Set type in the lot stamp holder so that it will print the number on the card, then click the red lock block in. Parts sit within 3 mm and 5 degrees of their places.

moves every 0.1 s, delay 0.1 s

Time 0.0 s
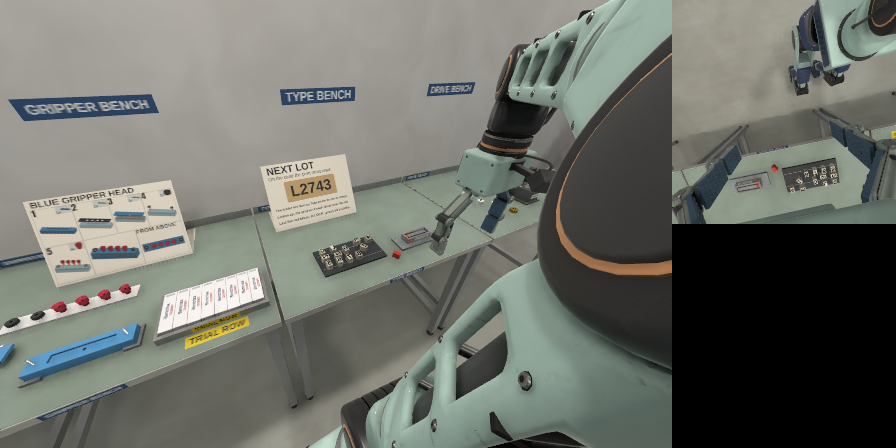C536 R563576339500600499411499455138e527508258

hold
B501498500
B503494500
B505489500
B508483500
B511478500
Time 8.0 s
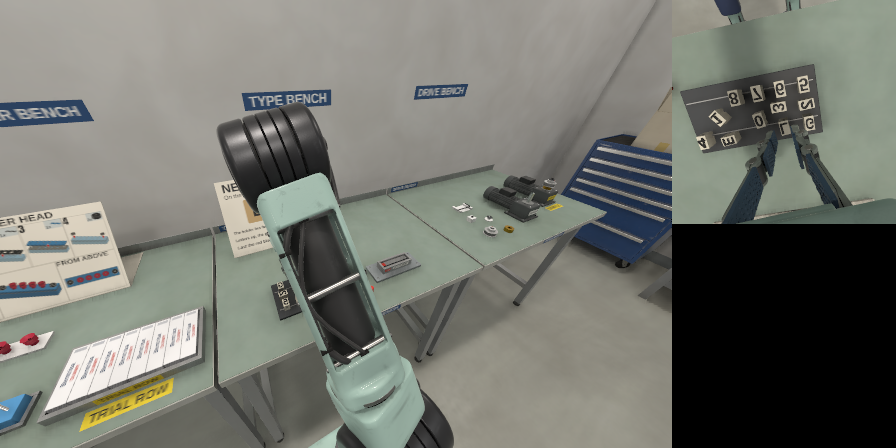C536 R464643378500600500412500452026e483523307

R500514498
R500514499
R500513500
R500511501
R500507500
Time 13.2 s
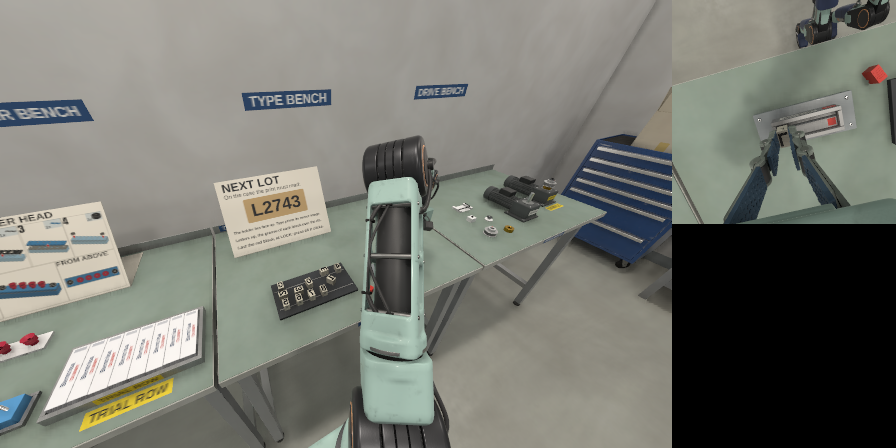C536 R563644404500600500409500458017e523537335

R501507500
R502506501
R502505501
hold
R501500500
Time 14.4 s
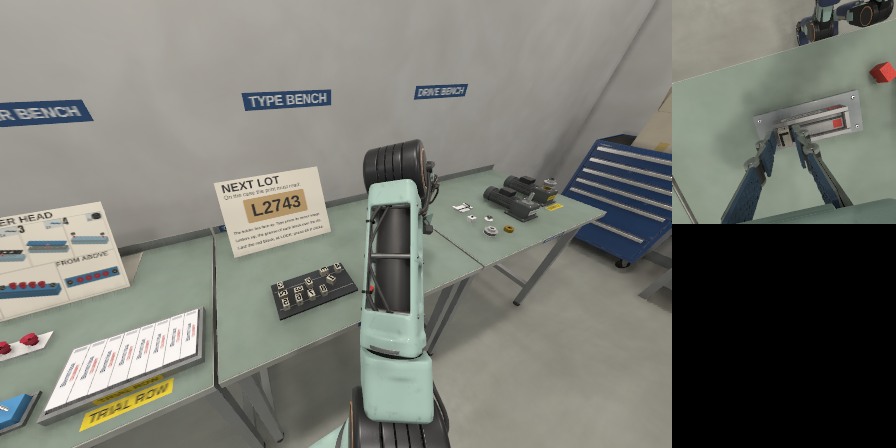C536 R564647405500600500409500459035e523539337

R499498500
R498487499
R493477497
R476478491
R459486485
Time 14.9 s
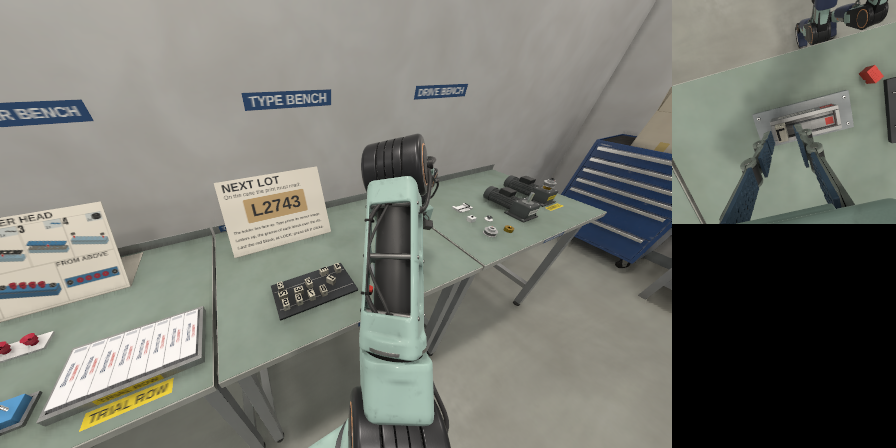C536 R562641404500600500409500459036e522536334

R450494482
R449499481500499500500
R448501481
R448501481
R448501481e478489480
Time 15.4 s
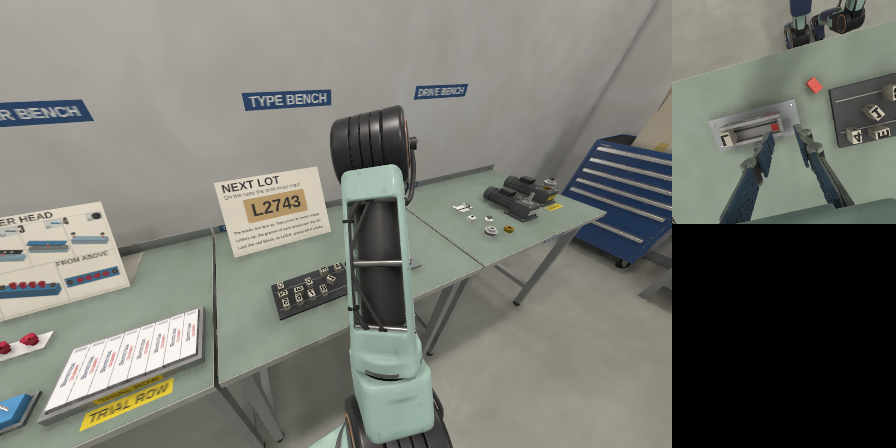C536 R535638394500600501409501458036e510525322

R447501481e479490481
R447501481e482491481
R448500481499499501500e484492481
R448500481
R448501481500499500500
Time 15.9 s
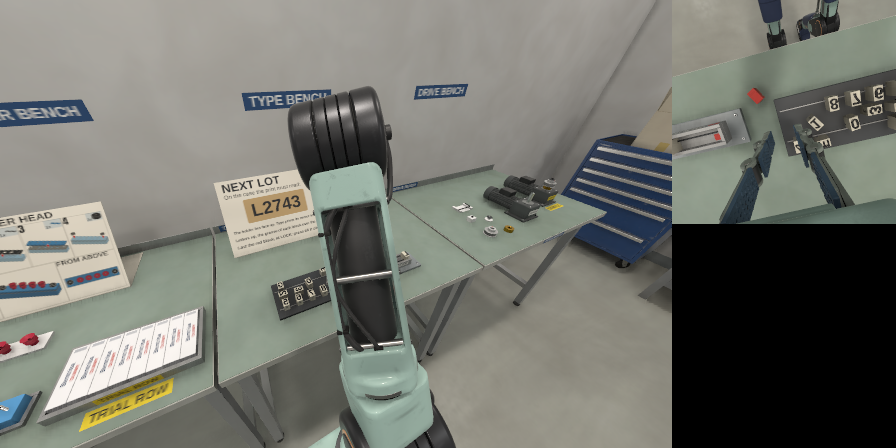C536 R507639383500600500410500457036e499520311

R449501481
R447500481
R449500482499499501500
R448501481
R448502481
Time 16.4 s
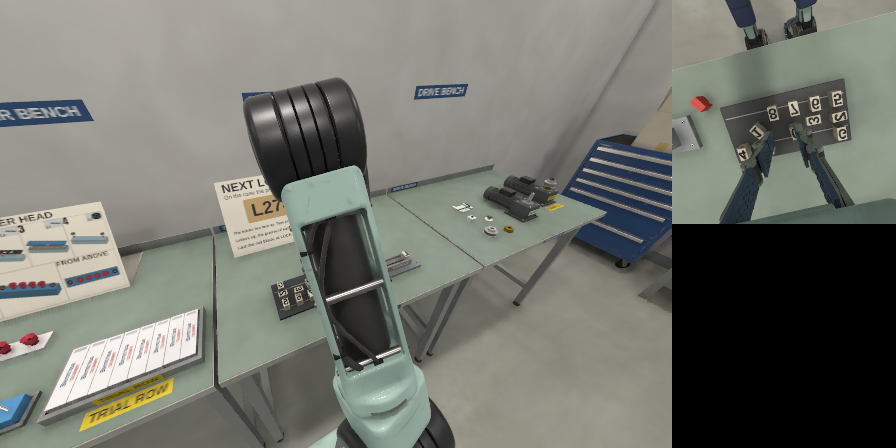C536 R479639373501600500410500456036e492517303

R451502482
R460504485
R471507489500499501500
R482511494
R490513497
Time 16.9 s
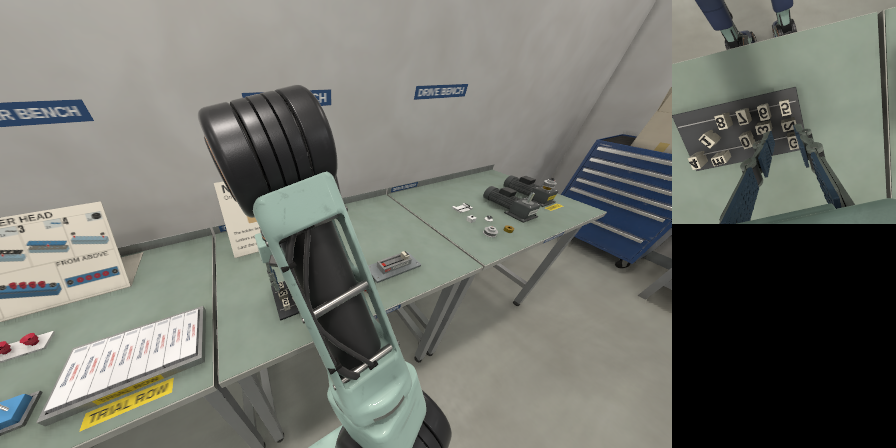C536 R458641365500600500411500455036e485519299

R495510499
R499506499
R501502500
R500501500
hold
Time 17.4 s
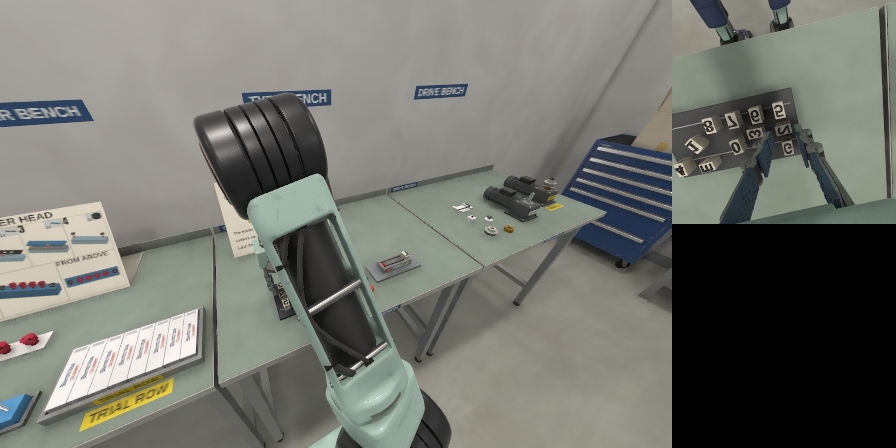C536 R456645365500600500411500455036e482520301

hold
hold
R500506501
R500512502
R500516501
R500514500
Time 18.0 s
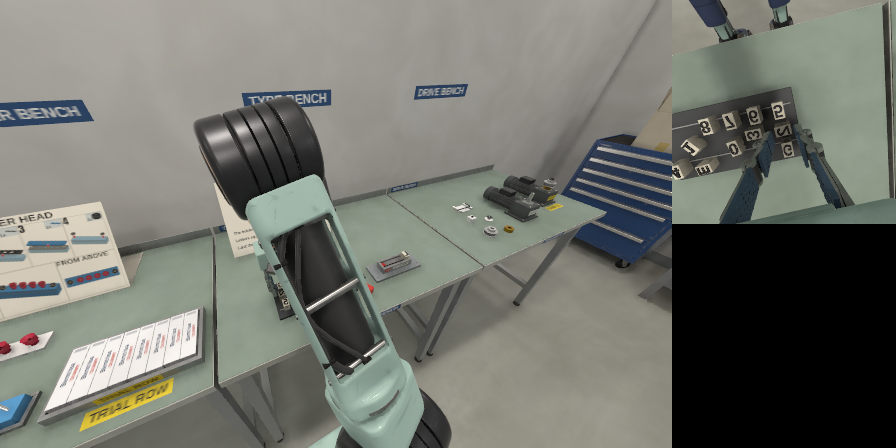C536 R456648365500600500411500455036e481521302

R500508500
hold
R500500500
R500500500500500500482
hold
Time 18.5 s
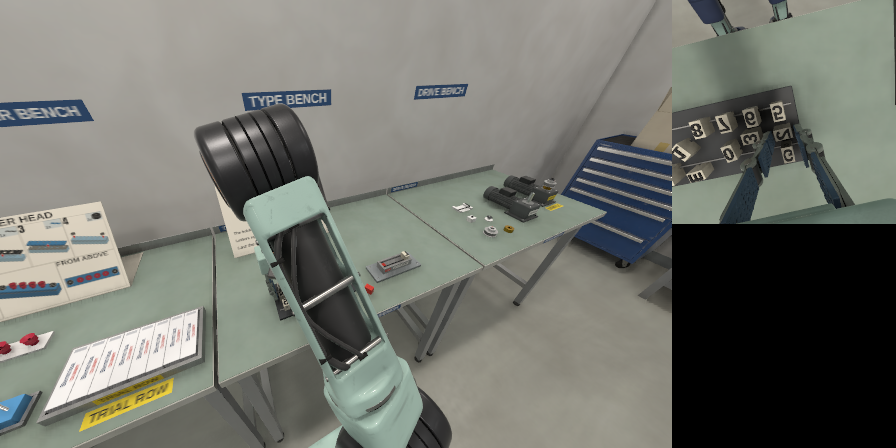C536 R456652365500600500411500455036e480523304

hold
hold
hold
hold
R500488499e501496492
R502475500
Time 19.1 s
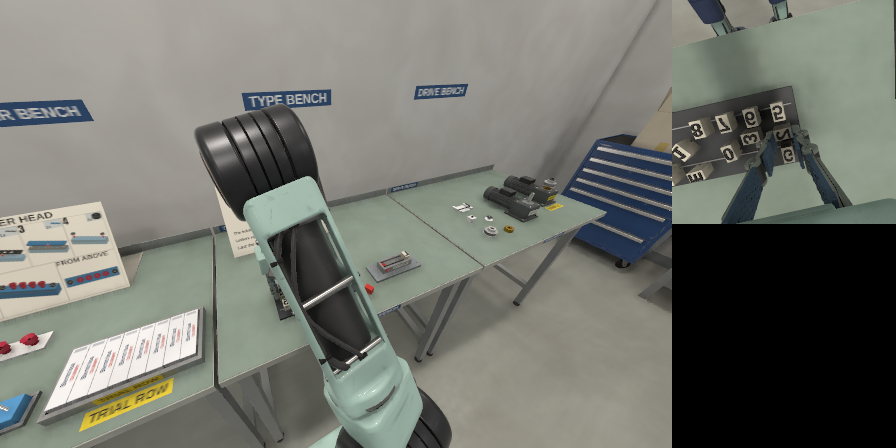C536 R456652365500600500411500455027e480523304

R510466503500496500500
R520467507500492500500
R531478512500487500500
R539490514500483499500
R543498515500482499500
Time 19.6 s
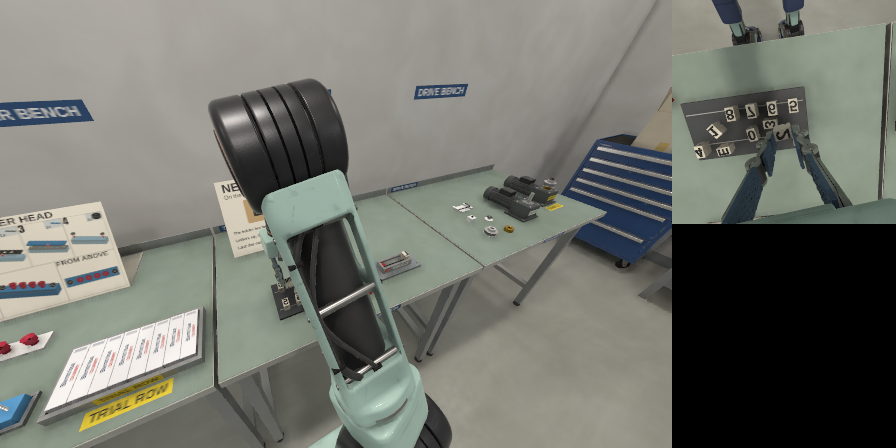C536 R464637368499600500416500445027e488517299

R542499515500482499500
R541499515500482499500
R541499515500482499500
R542499516500482499500
R541499515500482499500
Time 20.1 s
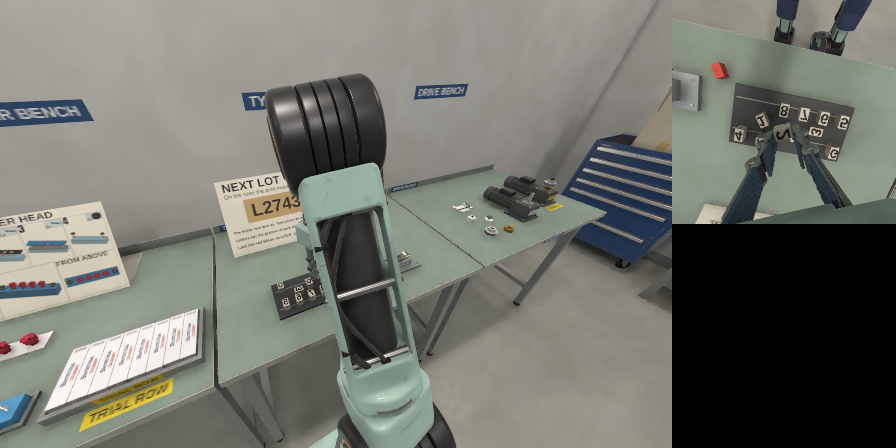C536 R486636376500600500440499420027e497517304

R542499515500482499500
R543499515501482500500
R541499515501482500500
R542499515500481499500
R542499515500481499500
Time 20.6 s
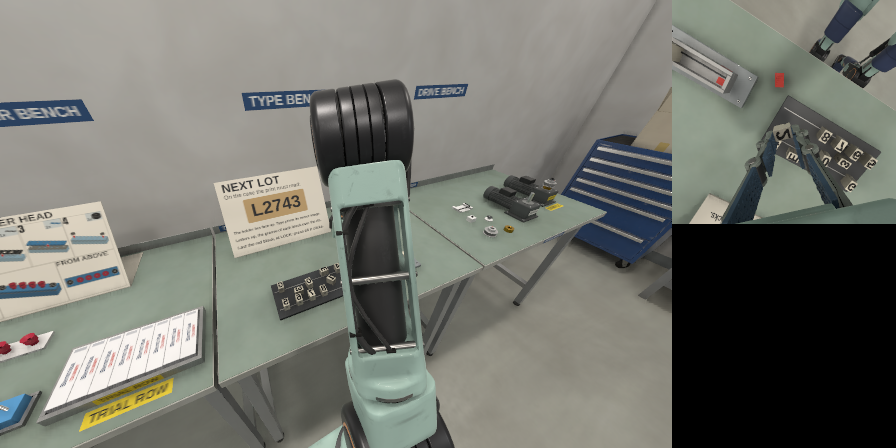C536 R509636384499600500470500405027e505518310

R542500515500482499500
R542499515500482499500
R542499515500482500500
R542499515501482500500e516508513
R541499514501482499500
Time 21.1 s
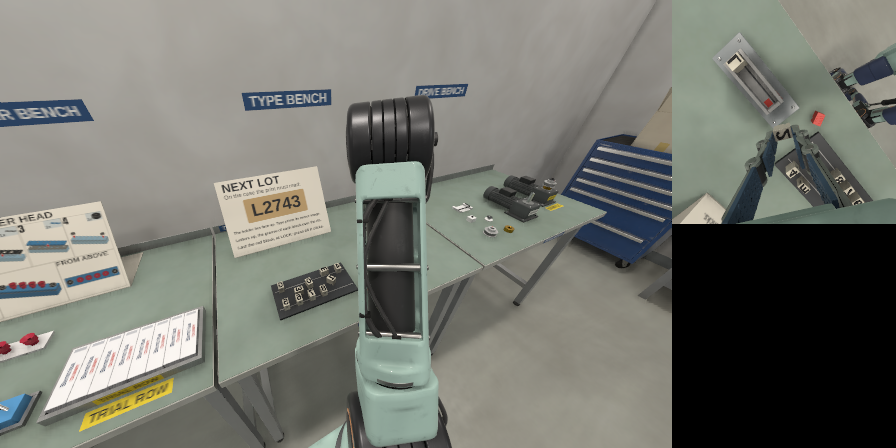C536 R531635393500600499504499400027e515522318

R541499515501482499500
R540501514500483500500
R532504511500487500500
R523507508500490499500
R514509506501493499500
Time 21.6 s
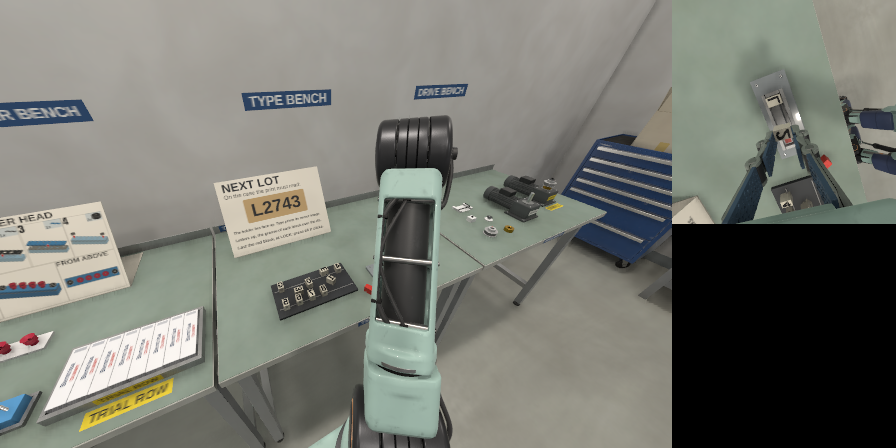C536 R552636400499600499534500406027e524528325

R509511504501496500500
R504510501
R501508500
R500505500500500499500
R500503500
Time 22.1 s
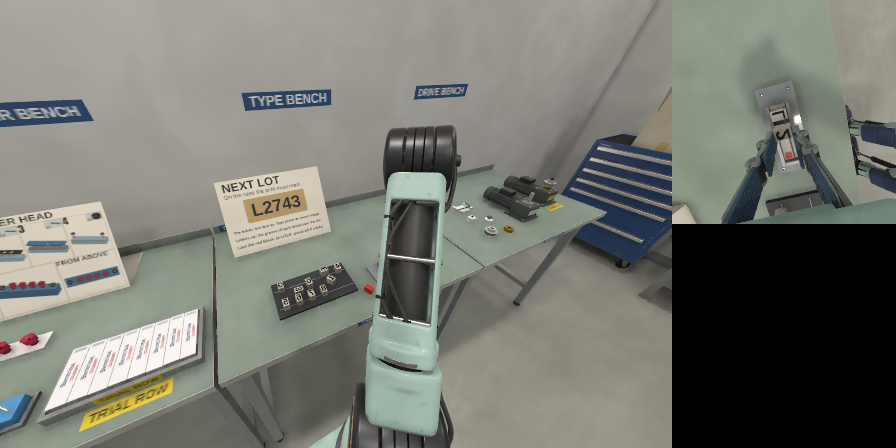C536 R557641402499600500541500409027e528531328

R500502500
hold
hold
hold
R502504501
R505509502
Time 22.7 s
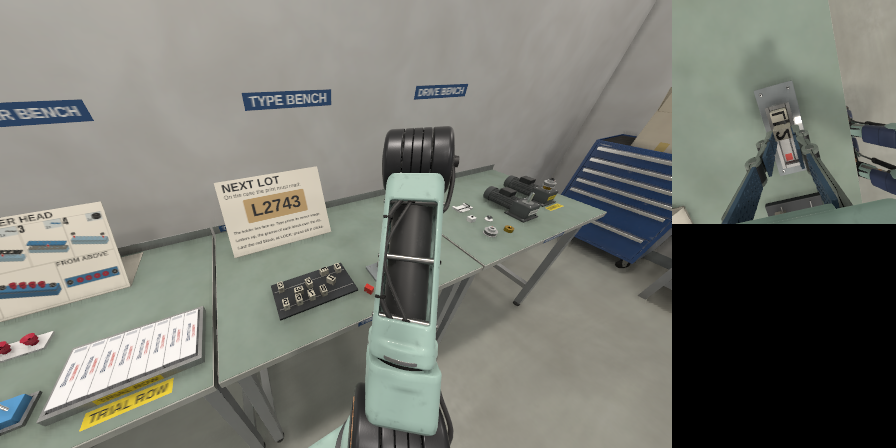C536 R557642402500600500541500409027e527531329

R504510502
R502509501
R501506501
R502505501
hold
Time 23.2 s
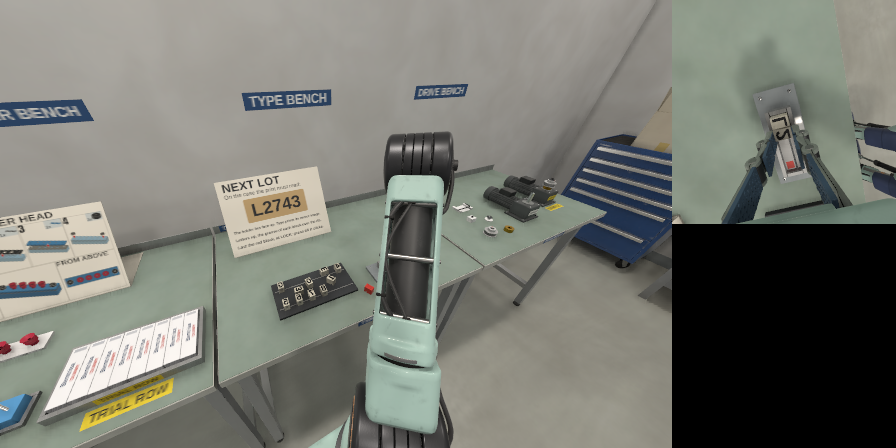C536 R558646402500600500541500409027e529533331

hold
hold
R502500501500500500514
R502500501500500500508
hold
hold
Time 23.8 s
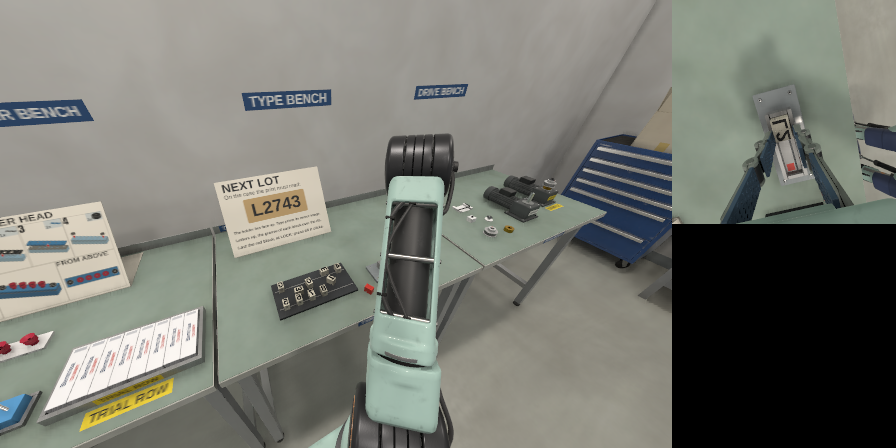C536 R559647403500600500541500409036e529534331

R499493499
R497482498
R486477493
R469482485
R456490480
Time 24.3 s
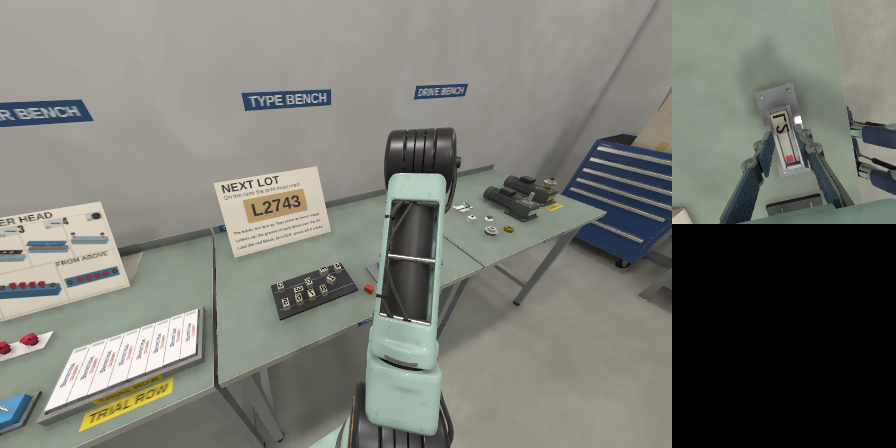C536 R556641401500600500541500409035e527530328

R451496477
R451500476e477484479
R452501477e478486480
R451501477
R451501477
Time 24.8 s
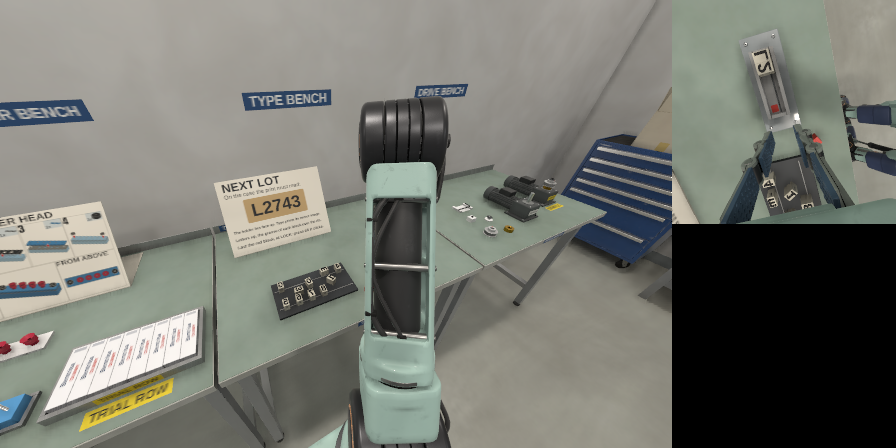C536 R531638389501600500541500409035e516521316

R451501477
R450500476500500501500
R451500477
R451501476
R451501477
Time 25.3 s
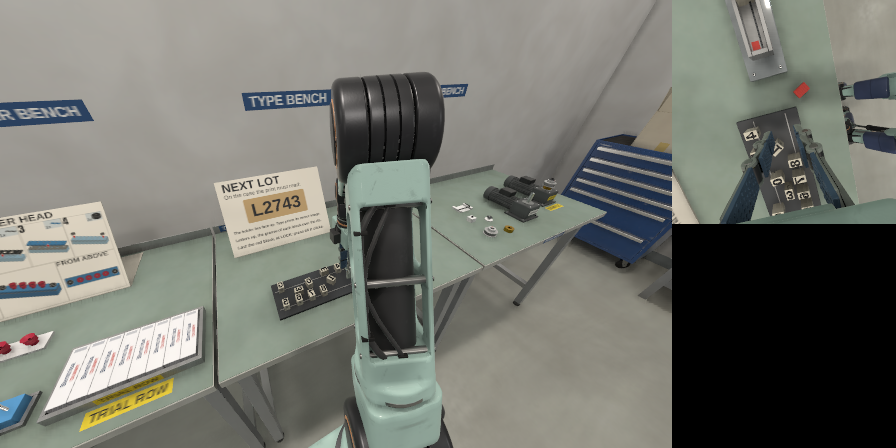C536 R505639377500600501541501409035e508515306

R451501477
R458503480
R469507485
R478510490
R487512494
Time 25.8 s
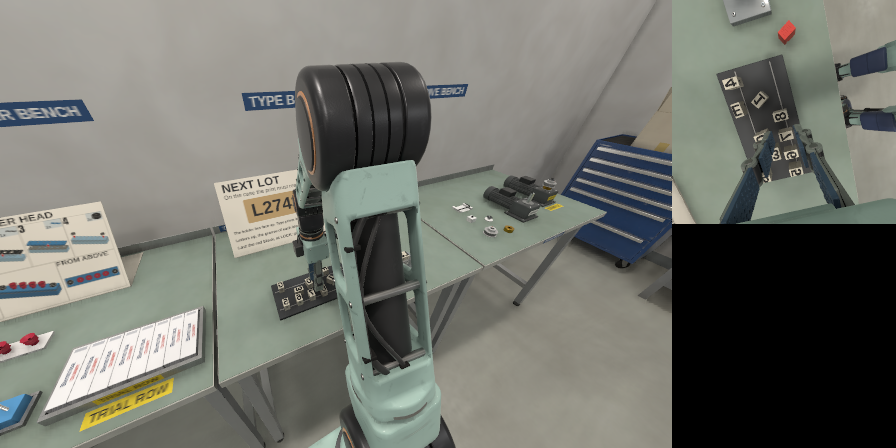C536 R482640366501600501541500409035e502514300

R494511497
R498508499
R499504500
R500502500
hold
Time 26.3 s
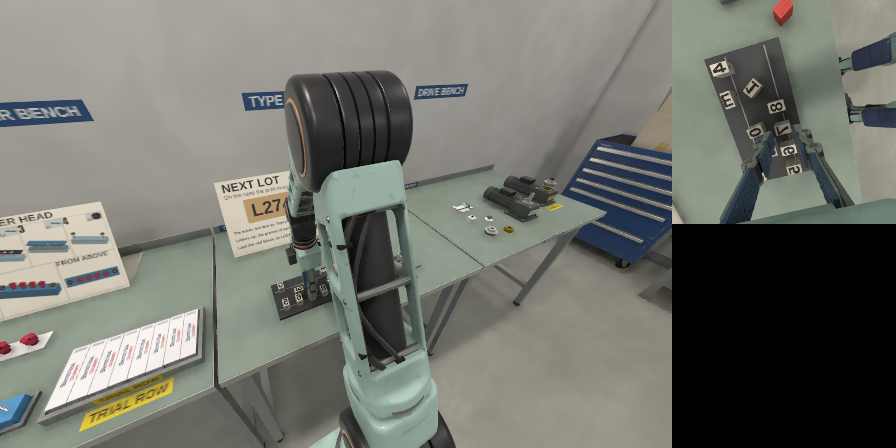C536 R478645364500600500541500409035e500515302

hold
hold
R501506501
R502513502500501500500
R502516501
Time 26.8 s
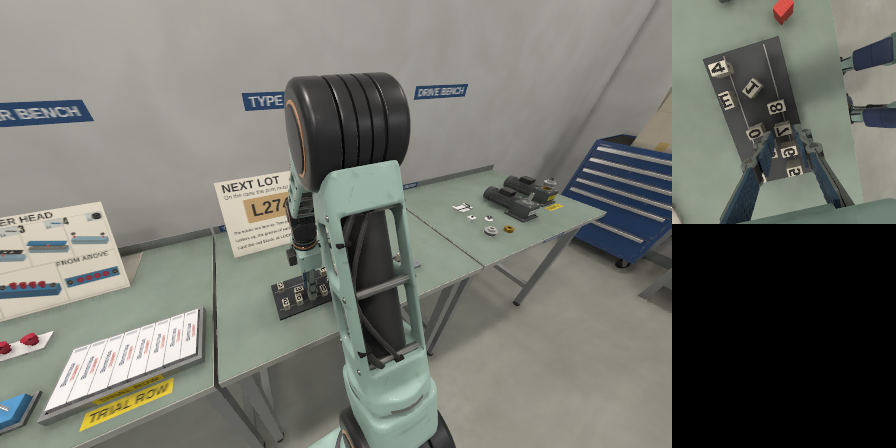C536 R478647364500600500541500409035e500515303

R501514500
R500508500
hold
hold
R500500500500500500483
hold
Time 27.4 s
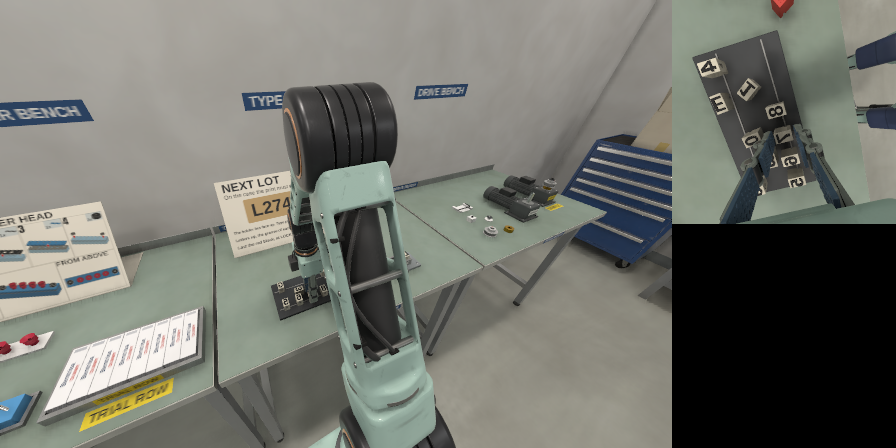C536 R479652364500600500540500408035e499517307

hold
hold
hold
hold
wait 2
R500487500
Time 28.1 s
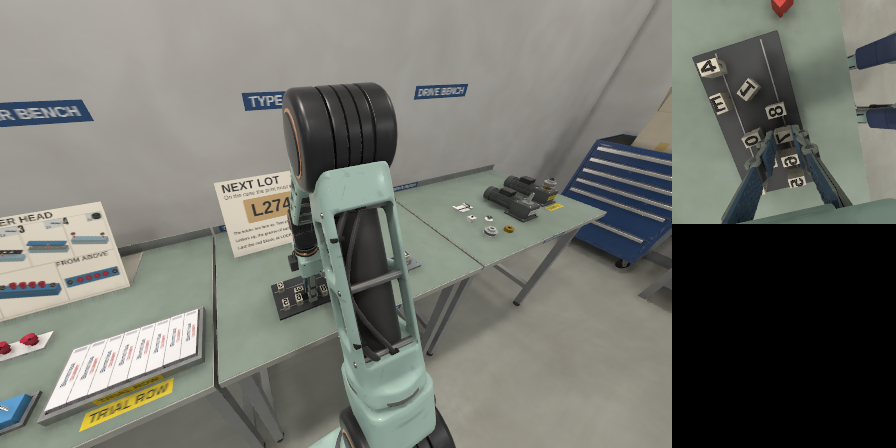C536 R479652364500600500540500408027e499517307

R502474501
R512467505
R523469511
R536479517
R545491521
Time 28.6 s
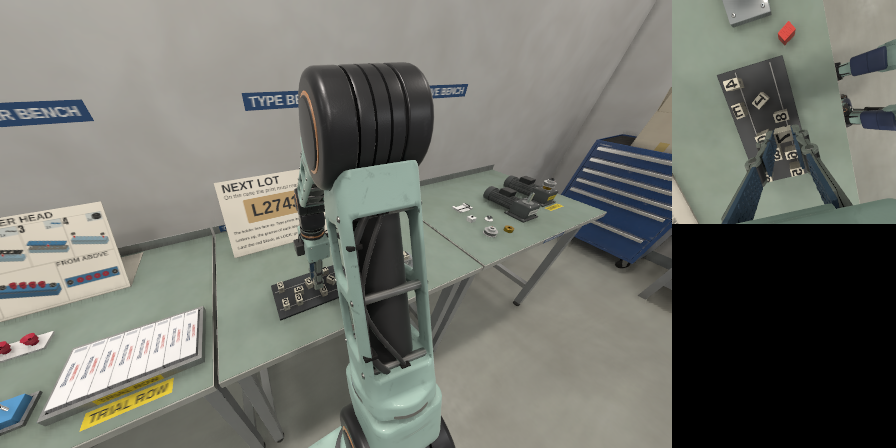C536 R485638368500600500541500409027e503514301

R549499523e508504512
R550500524
R548499522
R548499523
R549499524
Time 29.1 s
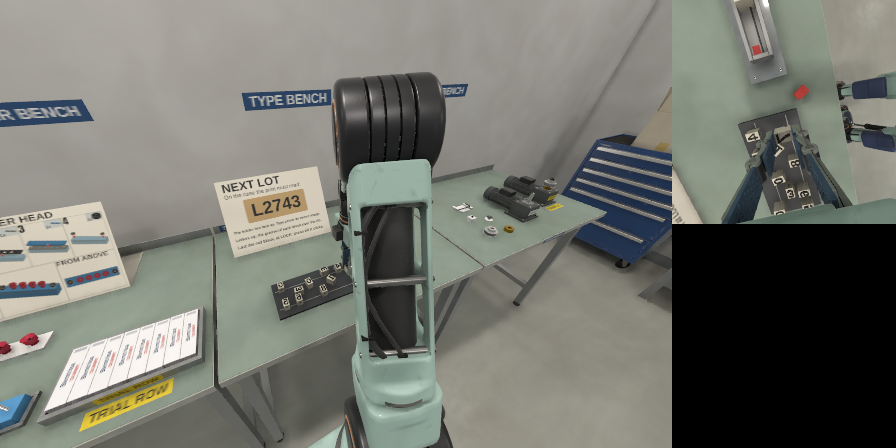C536 R511637380499600500540500409027e509516307

R549499523500499499500
R549499523
R548499523
R548500523
R546501522
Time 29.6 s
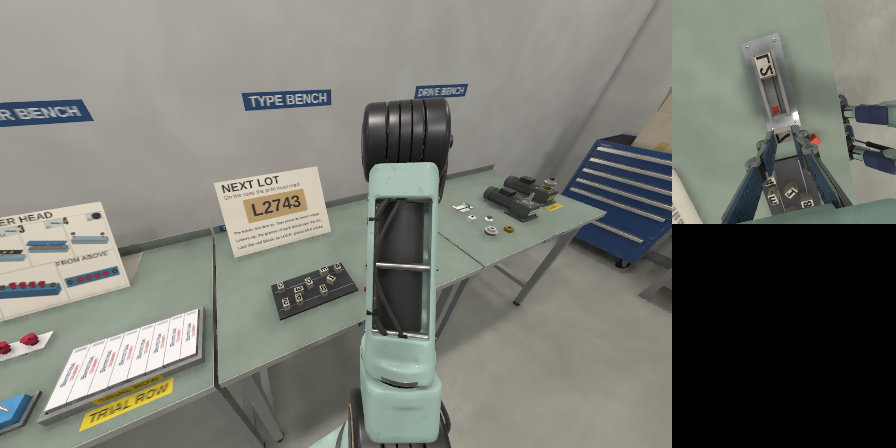C536 R538636393500600499541500409027e518522318

R537504518
R526507512
R516510508
R509511505
R503509502
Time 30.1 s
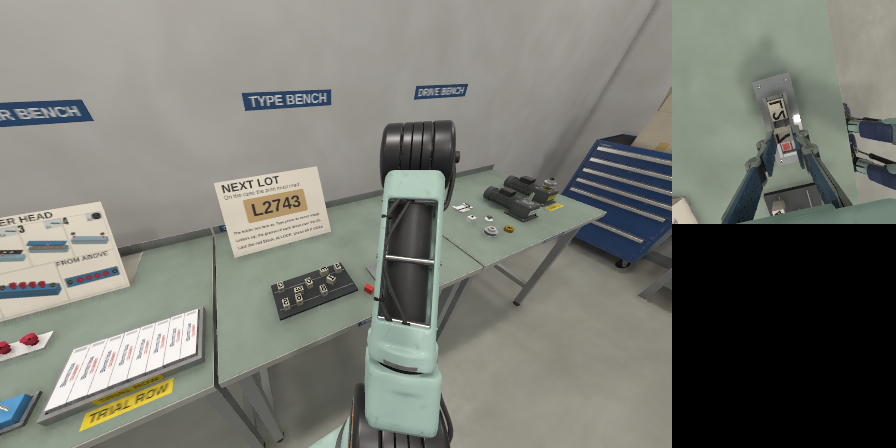C536 R553640400500600500541500409027e526529326

R500505500
R500503500
hold
hold
hold
R502504501
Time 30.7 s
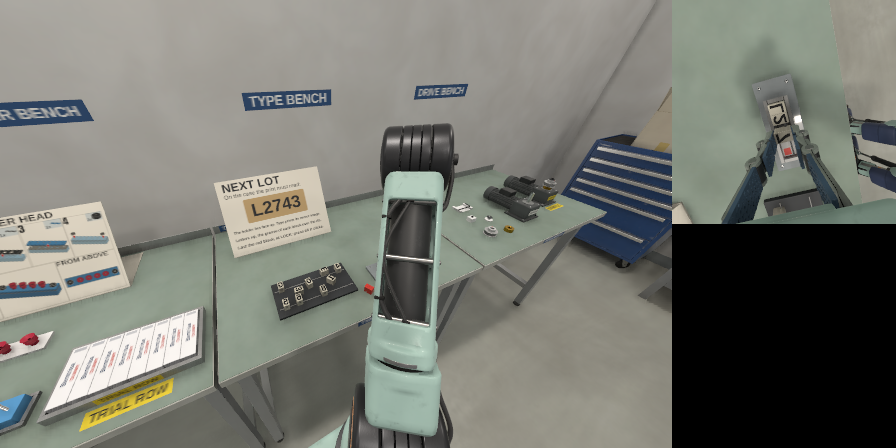C536 R554642400500600500541500409027e526530328

R503507502
R503508502
R501507501
R500506500
R500506499
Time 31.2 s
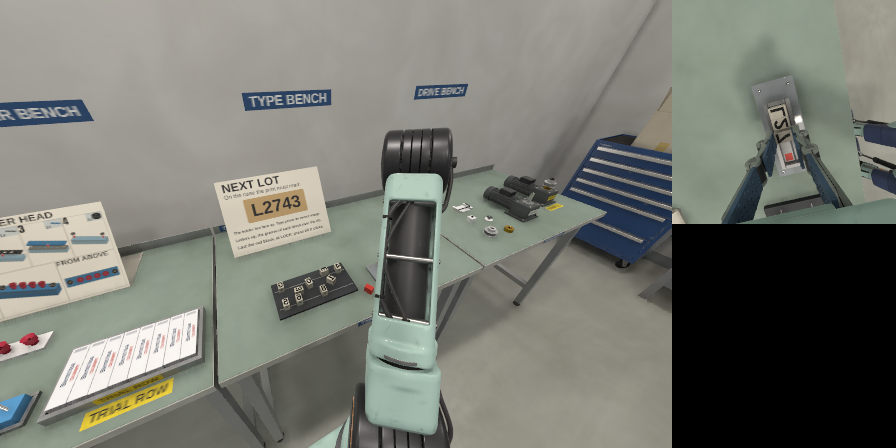C536 R555646401500600500541500409027e527532329

hold
hold
hold
R500500500500500500514
R500500500500500500509
hold
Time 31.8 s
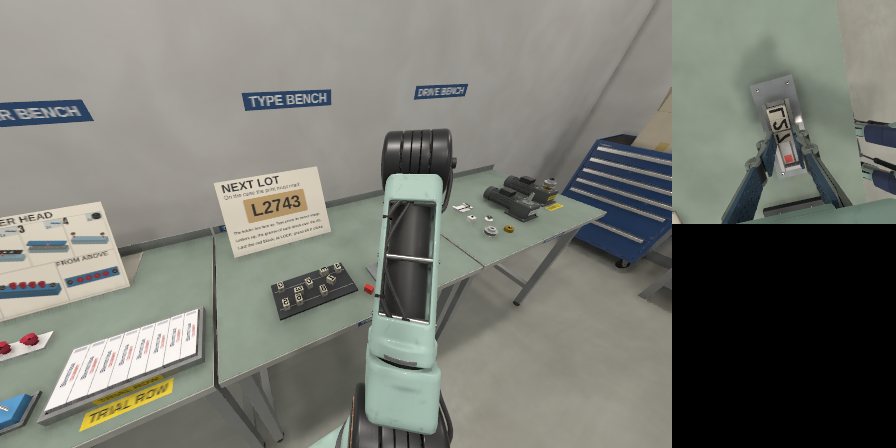C536 R555647401500600500541500409027e527532330

hold
R500498500e496500500
R498487500
R492477499
R475478496
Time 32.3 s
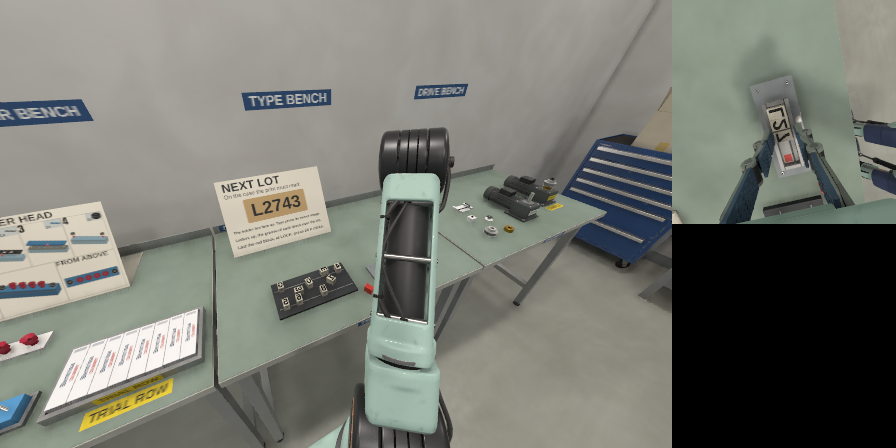C536 R554645401500600500541500409036e526531329

R457487494
R446494493
R444499492
R445501492
R445502493
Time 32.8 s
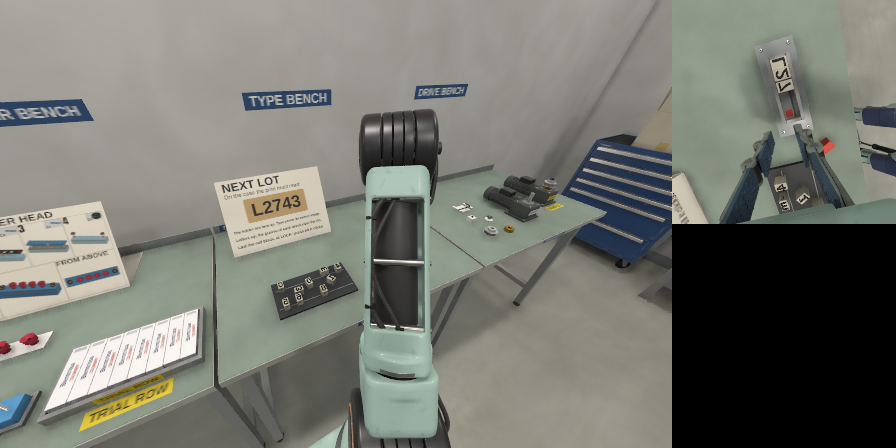C536 R532638398500600500541500409036e517525322

R446502493
R448503493
R457505494e482499497
R468508495e485501499
R481511497500500501500
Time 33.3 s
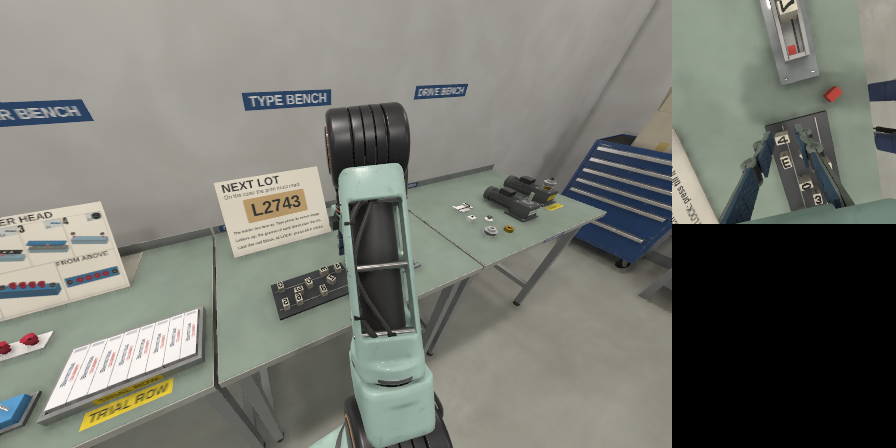C536 R505640394501600500541500409036e506523319

R490512499
R495510500
R498506500
R500502500
R501501500
